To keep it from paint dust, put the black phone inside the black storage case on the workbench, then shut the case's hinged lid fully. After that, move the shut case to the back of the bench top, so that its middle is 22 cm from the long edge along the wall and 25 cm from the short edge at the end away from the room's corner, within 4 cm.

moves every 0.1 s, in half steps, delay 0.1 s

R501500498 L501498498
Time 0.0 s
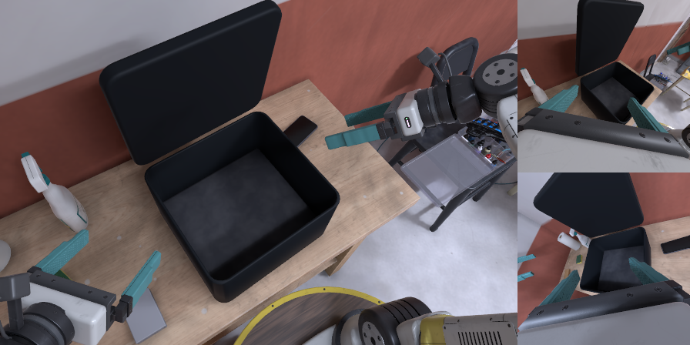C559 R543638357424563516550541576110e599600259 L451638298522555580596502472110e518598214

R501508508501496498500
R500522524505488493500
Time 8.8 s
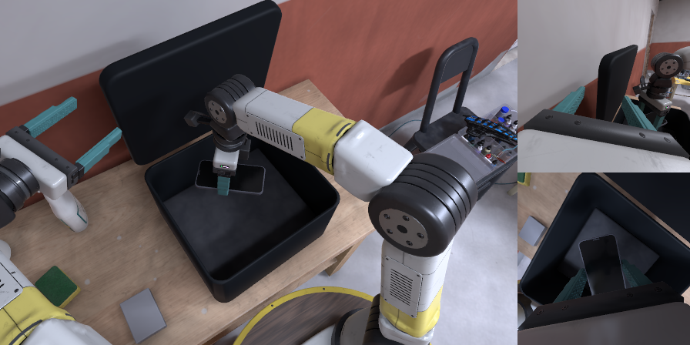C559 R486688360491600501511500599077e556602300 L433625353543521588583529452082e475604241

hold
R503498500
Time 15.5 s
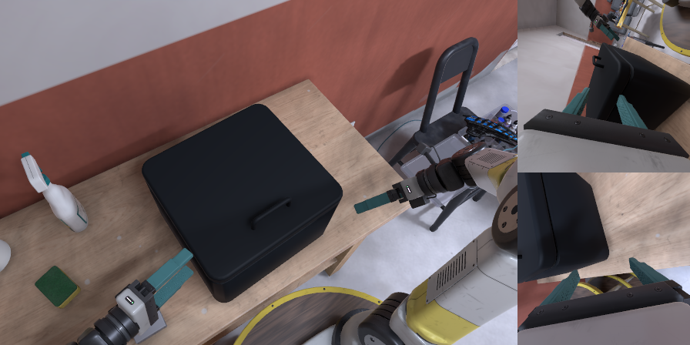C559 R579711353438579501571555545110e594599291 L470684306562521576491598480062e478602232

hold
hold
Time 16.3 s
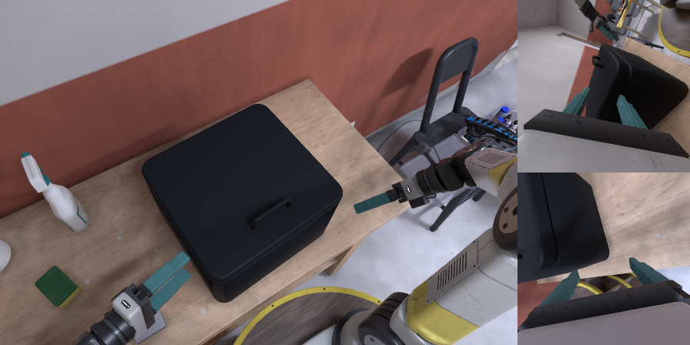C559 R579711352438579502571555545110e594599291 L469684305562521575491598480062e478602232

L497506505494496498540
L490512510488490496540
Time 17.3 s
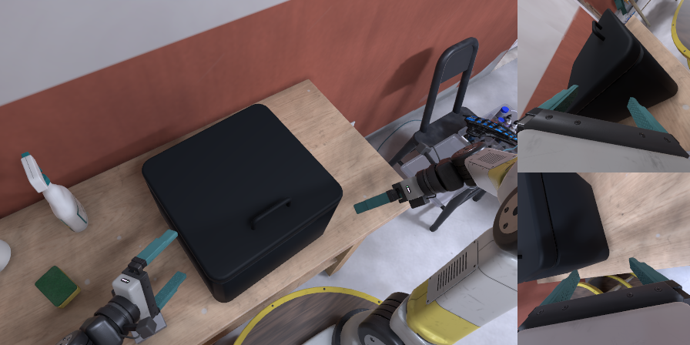C559 R579711352438579501571555545110e594599291 L462694314544542579510585449110e483600231

L485524521475478494500
L485524521475478494500
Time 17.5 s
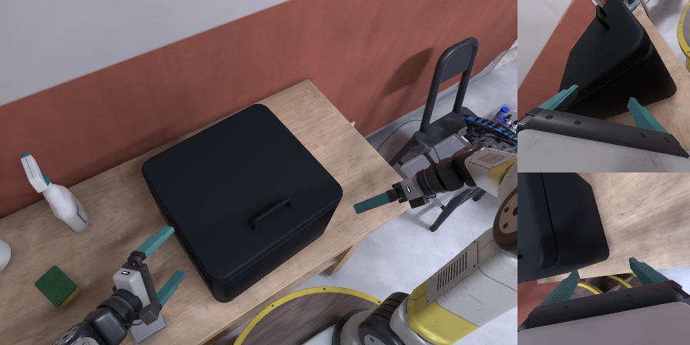C559 R579711352438579501571555545110e594599291 L460696316539549578517580442110e485600231

L486524520475478494500
L488524521473478493500
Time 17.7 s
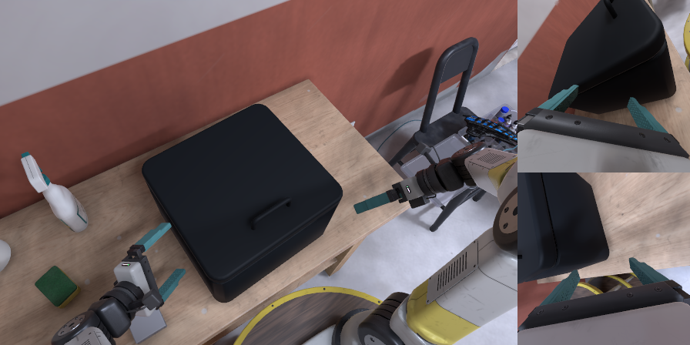C559 R579711353438579501571555545110e594599291 L458699319534555576524573436110e486600231

L488524521474478491500
L488524521474478491500
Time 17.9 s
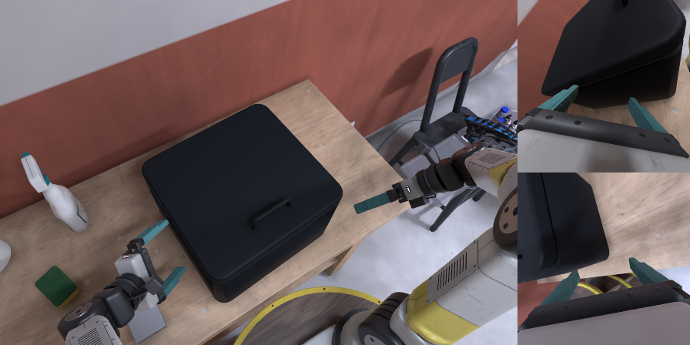C559 R579711352438579502571555545110e594599291 L457702322529562573531566431110e486599232

L491524520473478493500
L491522520475478494500
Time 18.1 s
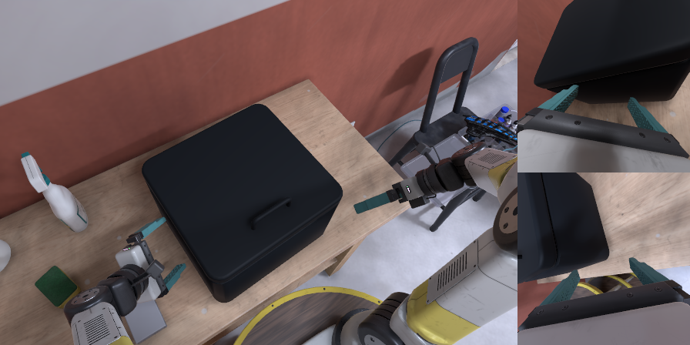C559 R579711353438579502571555545110e594599291 L456705324526568569539557428110e486600233

L492518519479482495500
L497514515483486496500
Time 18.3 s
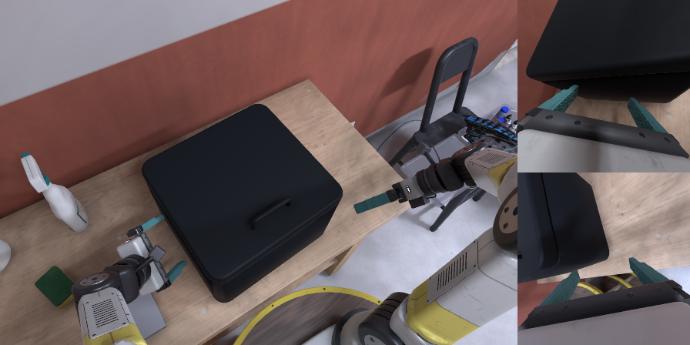C559 R579711353438579502571555545110e594599291 L454707327522574564546549426110e485600235

L511508515491492499500
L529500518497496500500
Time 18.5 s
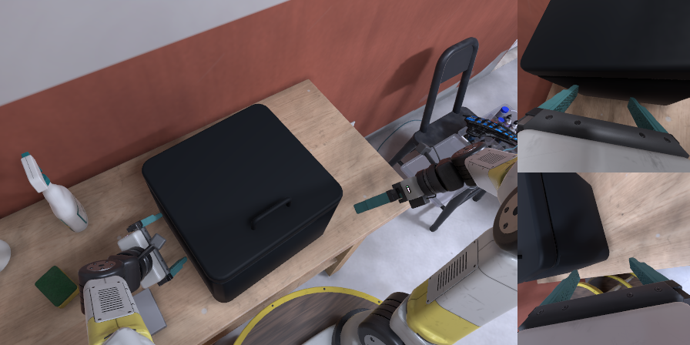C559 R579711353438579502571555545110e594599291 L454709329520578560551543426110e484600237

L549498525500494500500
L576498534501494498500
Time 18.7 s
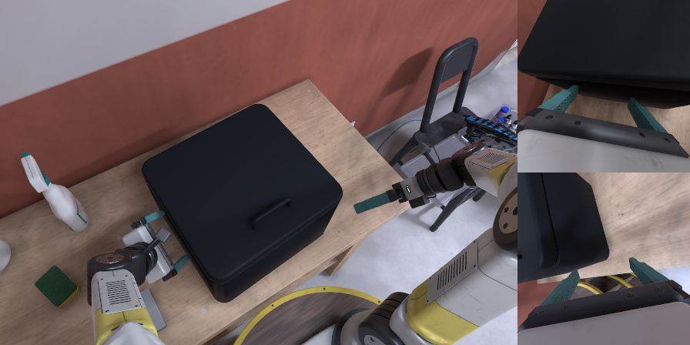C559 R579711352438579501571555545110e594599291 L456710330519579559553543426110e485600237

R499500504 L598500545502492497500
R495500511 L604498554502492497500
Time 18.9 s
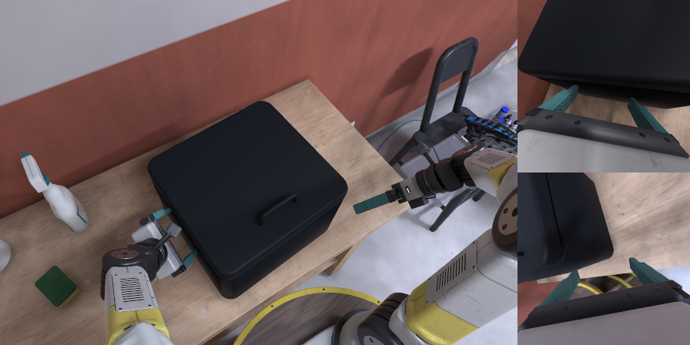C559 R578711352439579502571554545110e594599291 L461710333516579559554543428110e487599236

R492500514 L594498562501498496500
R492500514 L585498570502504497500
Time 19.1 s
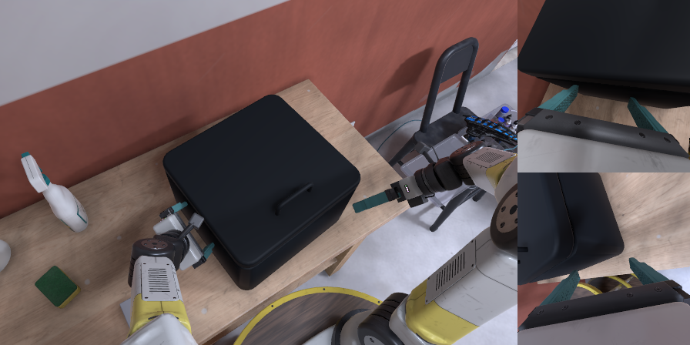C559 R578711353438579502571554545110e593599292 L471710338514579559557543429110e489599237

R492500514 L580498577502510497500
R494500513 L581496580502514497500
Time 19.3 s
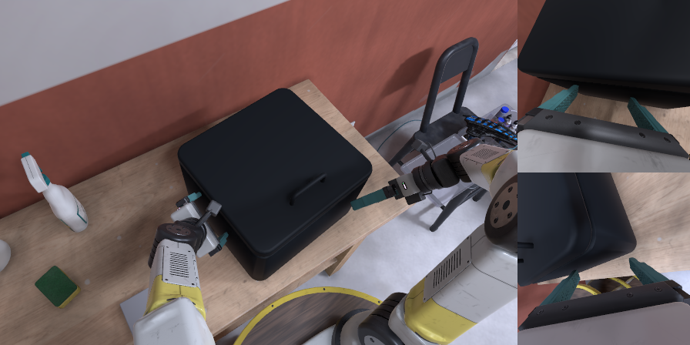C559 R577711355438579501571555545110e592599294 L479710345515579559556542429110e489599241

R494498513 L579496583502516497500
R494498513 L570496581503514500500
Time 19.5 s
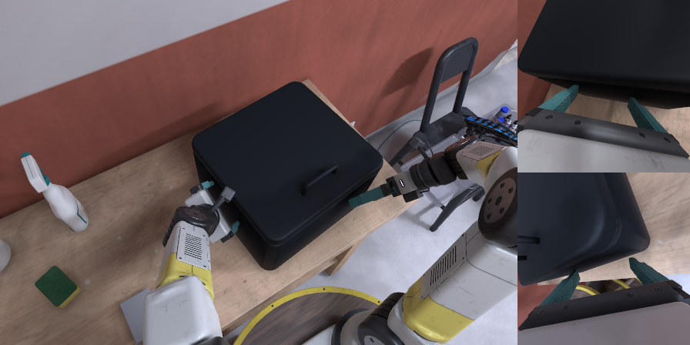C559 R576711357439579501571554545110e591600295 L486710354518579559554542427110e488600247

R487500522 L560498585503510500500
R478500534e465506536 L552498589501510498500
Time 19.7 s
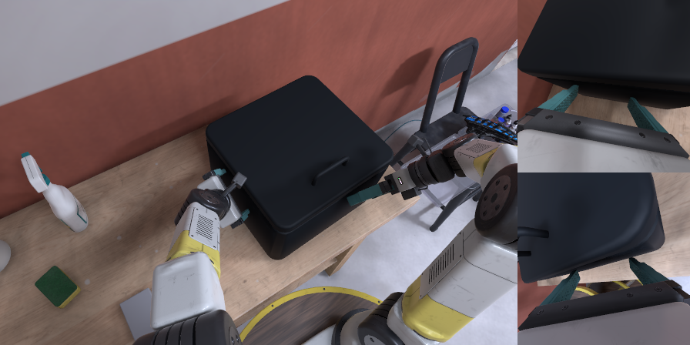C559 R575711358438579502571554545109e590600296 L492710362520579558551542425110e487602254

R468502546e456510545 L538498591
R461502558e454512548 L524498591
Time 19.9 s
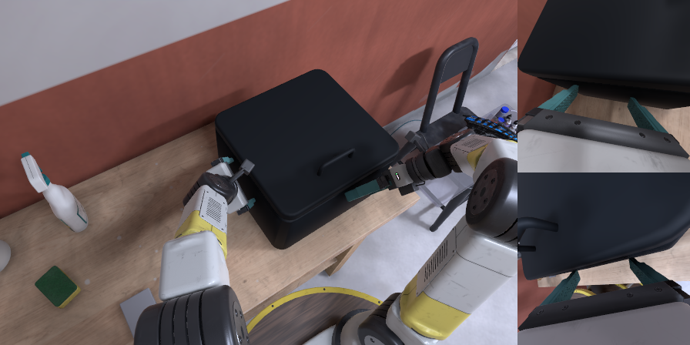C559 R573710362438579501571555545110e586600300 L496710371522579557549542423110e487604261

R458500563e454516551 L502498583
R452500567e454518551 L490498576
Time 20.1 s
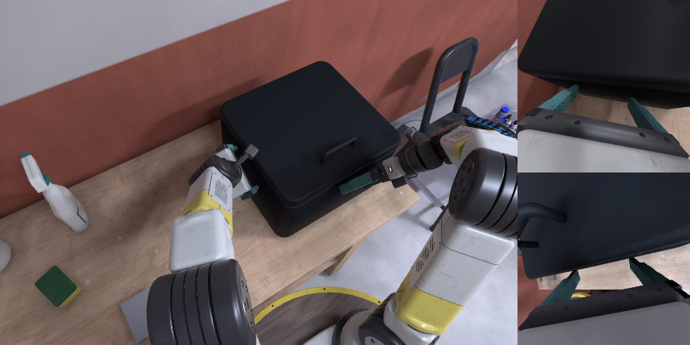C559 R570711367439579501571555544110e582602305 L498710381522579557548542423110e488606269

R456498565e458520546 L477498567
R460498560 L471500558
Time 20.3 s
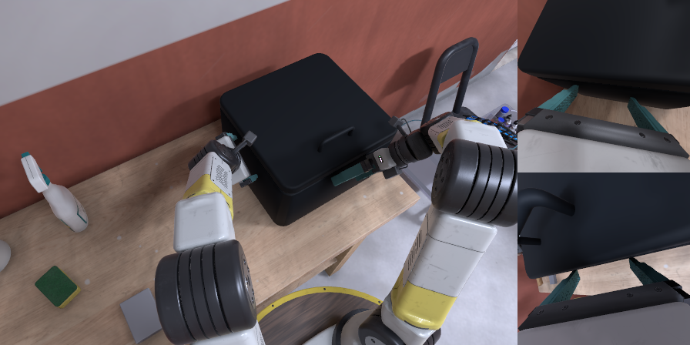C559 R565711374439579501571555544110e577603310 L497709389523579557548541423110e488609276

R466500547 L475500541
R474498533 L481500526
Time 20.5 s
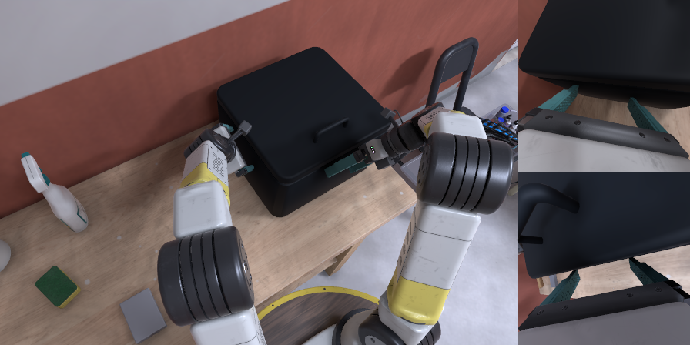C559 R562711380439579500571555544109e573606315 L494709396523579557548542423110e488612280

R484498518 L490498510
R490498510 L496500502
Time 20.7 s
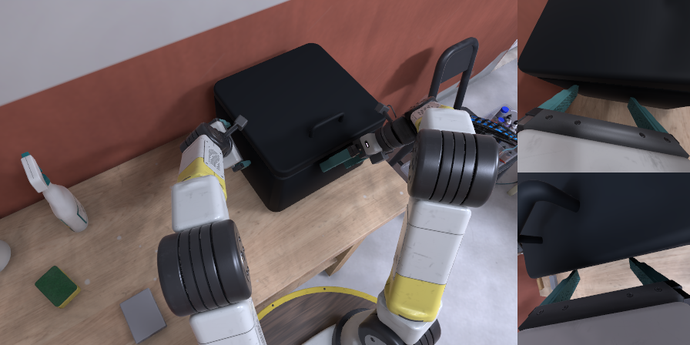C559 R560711383439579500571555544110e572607317 L492709399523579557548542423110e487614283

hold
hold
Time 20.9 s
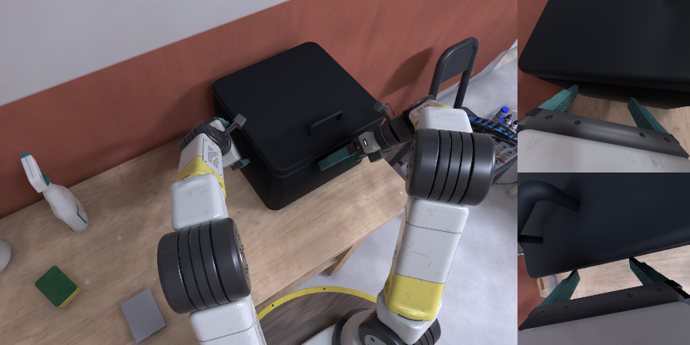C559 R559711384439579500571555544110e571607318 L491710400523579557548542423110e487614283

hold
hold
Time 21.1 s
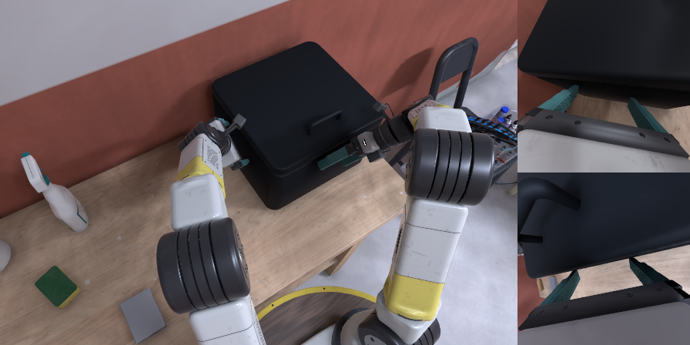C559 R559711384439579501571555544110e571607318 L491710400523579557548542423110e487614283

R509488484 L483488486
R522476466 L464476474
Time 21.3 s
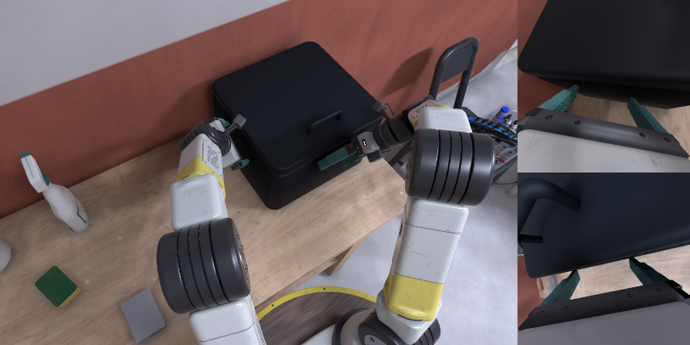C559 R559711384439579501571555545110e571607317 L491710399523579557548542423110e487614283

R533458447 L449458464
R536442439 L443442462
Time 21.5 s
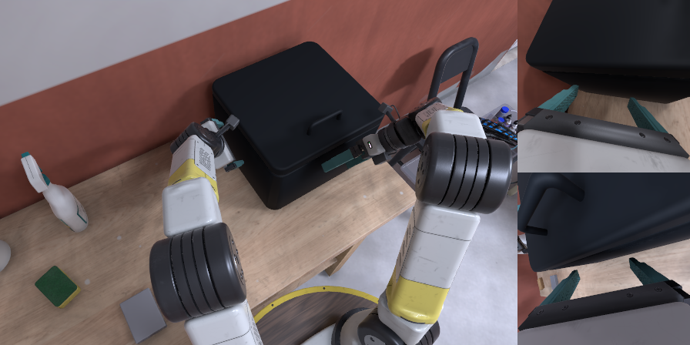C559 R562708380438579501571555545110e574605313 L486706396523578558548542423110e485613281

R533430443 L445430463
R529428452 L452428468
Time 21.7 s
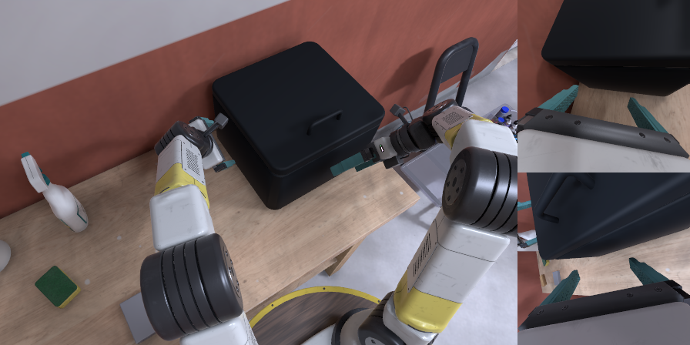C559 R566701373438579502571555545110e581601304 L480700392523578558548542423110e484611276

R521440463 L466440476
R515458476 L479458485
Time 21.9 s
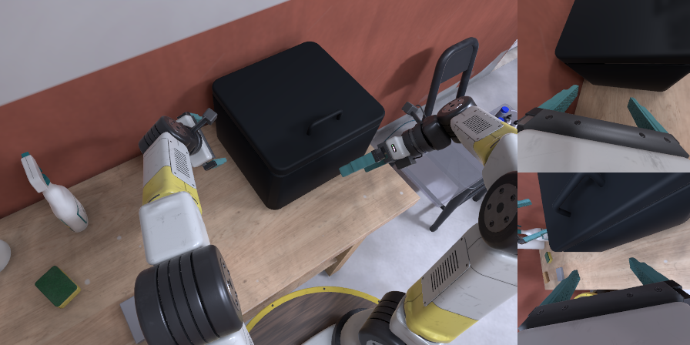C559 R569693369438579502571554545110e590599293 L475692389523578558548542423110e484609271

R506478487 L489480492
hold
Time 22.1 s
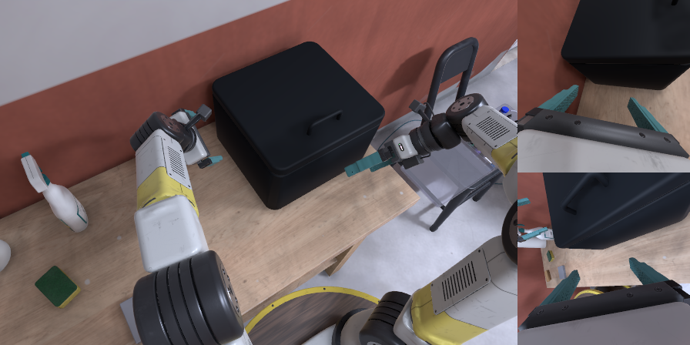C559 R570690367438579502571555545110e596599288 L473688388523578558548542423110e484608269

hold
hold
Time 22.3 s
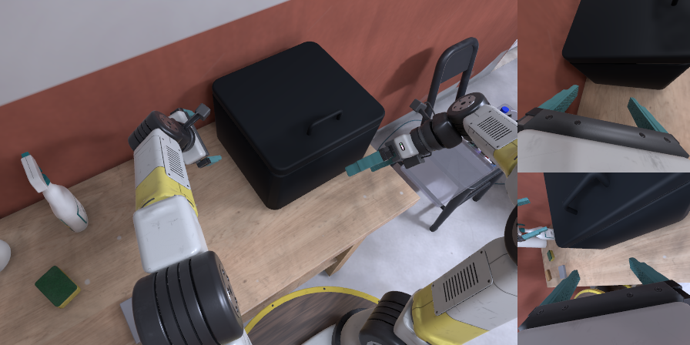C559 R570690367438579502571555545110e597599287 L473688388523579557548542423110e484608269

hold
hold
R499498494 L500498497
